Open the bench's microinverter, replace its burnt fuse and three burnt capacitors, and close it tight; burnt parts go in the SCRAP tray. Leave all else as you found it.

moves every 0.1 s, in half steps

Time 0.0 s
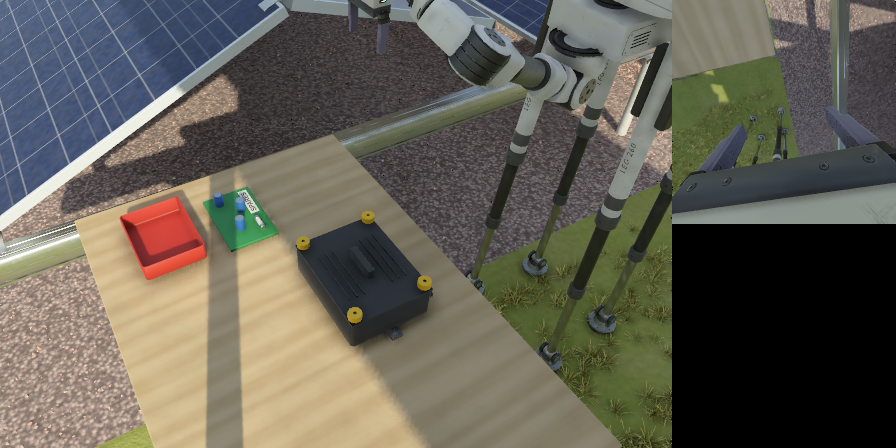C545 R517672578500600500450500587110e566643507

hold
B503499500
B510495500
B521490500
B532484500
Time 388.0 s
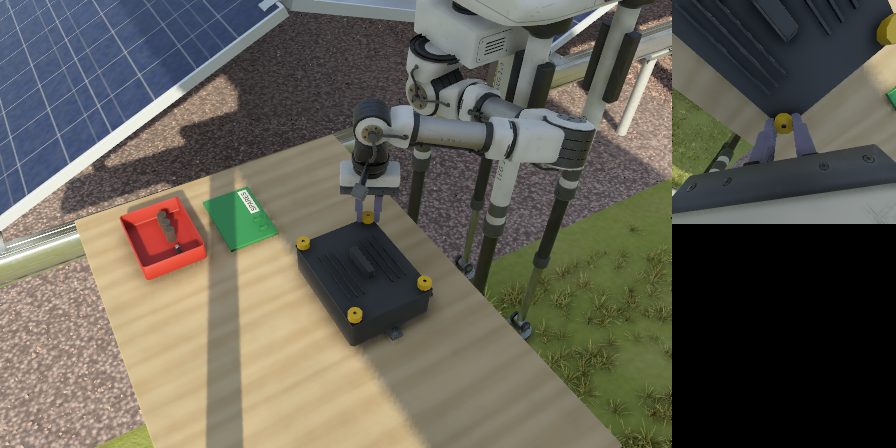C545 R513712467500600500401500515023e603668471

R500500497500618500500e504500501
R500500497500612500500e500500500
R500500497500574500500
hold
R499500499500510500500
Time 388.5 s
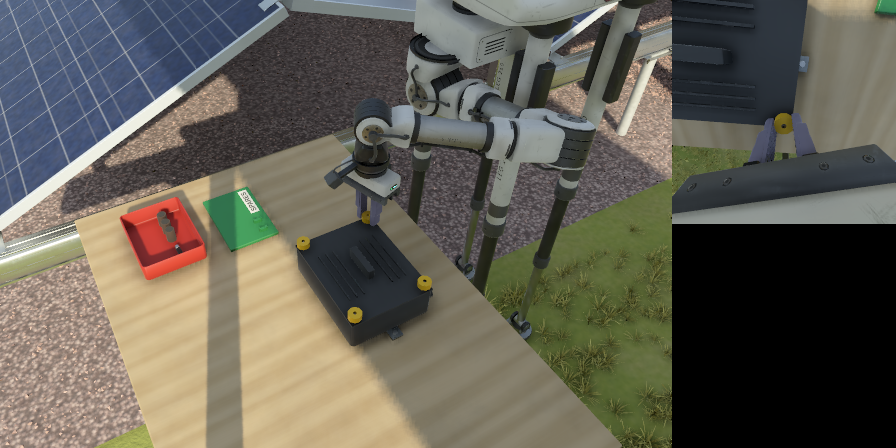C545 R513712467500600500427500569023e603668472

hold
R499500499500506500510
R500500497500506500509
hold
R500500500
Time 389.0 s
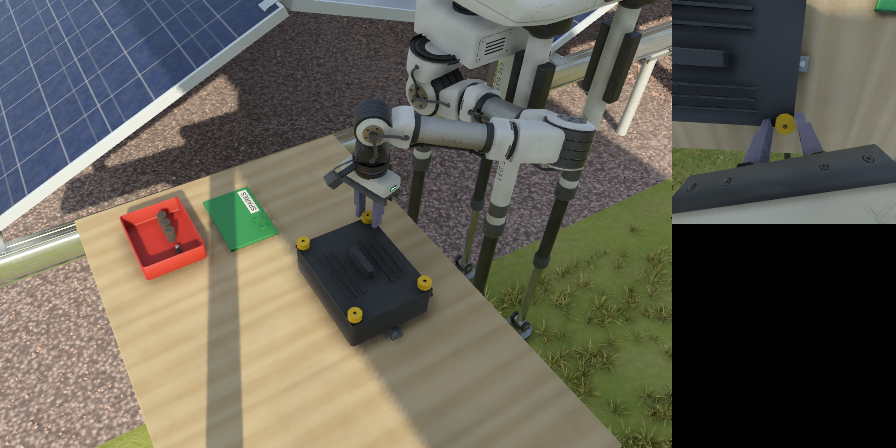C545 R513712466500600500429500571033e603668472

hold
hold
hold
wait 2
R500484500
R500464500
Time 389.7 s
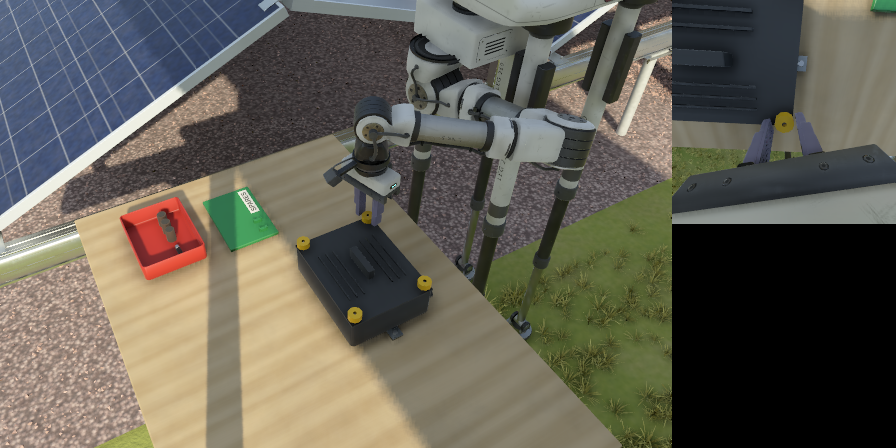C545 R513709466500600500430500571032e603667472

R503436506
R508416515500500500540e499454513
R515410531500500500540e503450520
R523416546500500500540e512456525
R529432554501500499540e518464528
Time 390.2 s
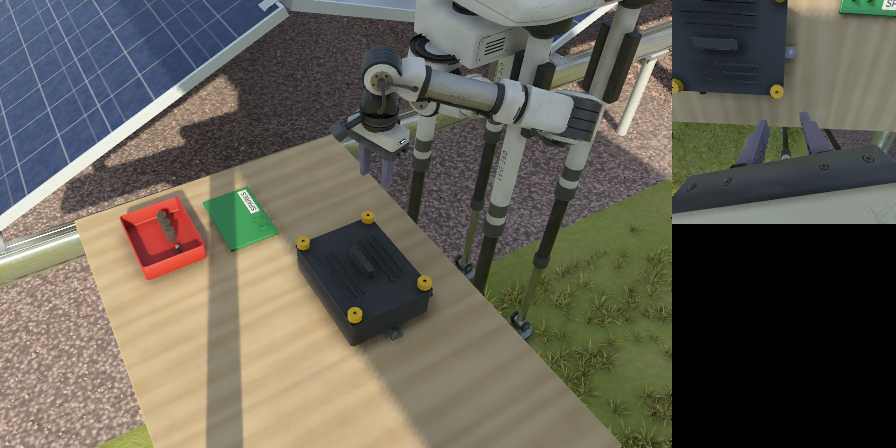C545 R517688474499600499430500571051e604657476

R527450553501500499536
R521468539
R512482525
R507492513
hold
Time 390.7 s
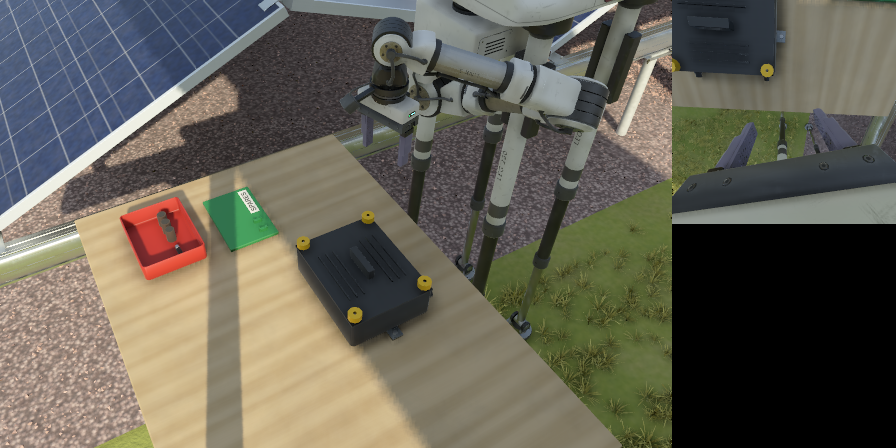C545 R521682482500600500430500571079e607653480

R500500500
hold
hold
hold
hold
